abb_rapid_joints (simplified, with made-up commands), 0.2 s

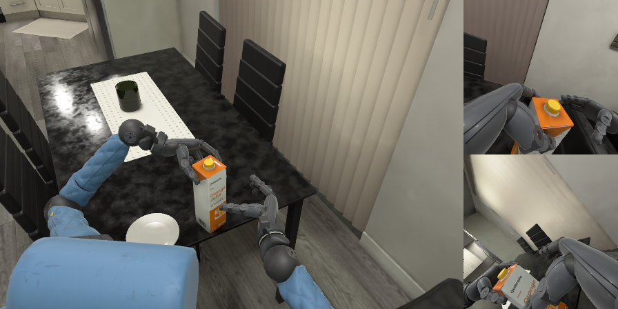R joints 100 0 -84 91 -148 21 -43, 514 297 938, -37 92 -14, 93 37 -3, 96, tips 17 -13 122, 29 106 123, 6 107 125, -18 107 121. L joints -7 62 63 123 105 -71 50, 472 406 943, 23 -80 -56, -96 -28 0, 58, tips 18 -8 124, 27 -82 125, 6 -82 125, -14 -43 57. Torso joints 128. Camera 213 -240 1578, 35 68 -64, 89 -46 -1
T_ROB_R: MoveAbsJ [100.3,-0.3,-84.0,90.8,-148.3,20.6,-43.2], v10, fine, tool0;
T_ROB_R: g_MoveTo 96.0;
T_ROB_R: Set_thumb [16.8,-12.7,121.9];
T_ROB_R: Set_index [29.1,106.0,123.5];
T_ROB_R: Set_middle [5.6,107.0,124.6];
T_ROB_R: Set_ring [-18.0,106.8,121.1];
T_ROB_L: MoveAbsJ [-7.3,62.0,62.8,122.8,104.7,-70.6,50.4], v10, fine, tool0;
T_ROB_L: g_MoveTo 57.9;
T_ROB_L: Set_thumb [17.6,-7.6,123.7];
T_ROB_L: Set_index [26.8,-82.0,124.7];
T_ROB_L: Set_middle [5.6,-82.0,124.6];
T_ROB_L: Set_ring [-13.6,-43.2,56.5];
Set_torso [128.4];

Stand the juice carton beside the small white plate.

T_ROB_L: MoveAbsJ [-7.3,62.0,62.9,122.9,104.7,-70.9,50.7], v10, fine, tool0;
T_ROB_L: g_MoveTo 43.1;
T_ROB_L: Set_thumb [20.9,-43.6,116.7];
T_ROB_L: Set_index [25.3,-62.9,121.7];
T_ROB_L: Set_middle [5.6,-64.6,120.5];
T_ROB_L: Set_ring [-13.5,-42.8,56.5];
